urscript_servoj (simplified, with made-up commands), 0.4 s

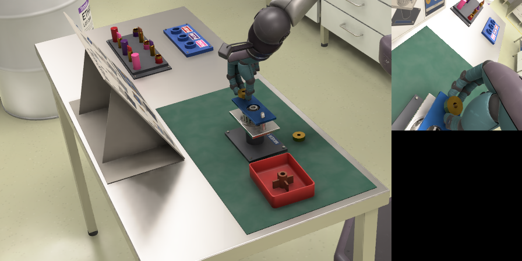R joints -16 33 -12 93 -36 60 111, 554 -49 119, 0 0 -100, 10 -100 0, 22, tips 15 26 124, 24 63 125, 5 64 125, -11 43 56, -22 42 51. Torso joints 671. Base. Camera 1104 1179 903, -27 -79 -55, -92 38 -10
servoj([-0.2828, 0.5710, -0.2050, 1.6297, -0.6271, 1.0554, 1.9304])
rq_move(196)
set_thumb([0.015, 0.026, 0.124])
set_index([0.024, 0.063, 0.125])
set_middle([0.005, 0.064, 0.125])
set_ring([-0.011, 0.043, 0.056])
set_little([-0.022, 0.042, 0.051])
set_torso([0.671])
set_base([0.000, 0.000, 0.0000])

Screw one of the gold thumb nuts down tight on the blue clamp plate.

servoj([-0.2256, 0.5591, -0.1890, 1.6446, -0.6894, 0.9105, 1.7649])
rq_move(177)
set_thumb([0.014, 0.021, 0.124])
set_index([0.024, 0.068, 0.125])
set_middle([0.005, 0.068, 0.125])
set_ring([-0.010, 0.043, 0.056])
set_base([0.000, 0.000, 0.0004])
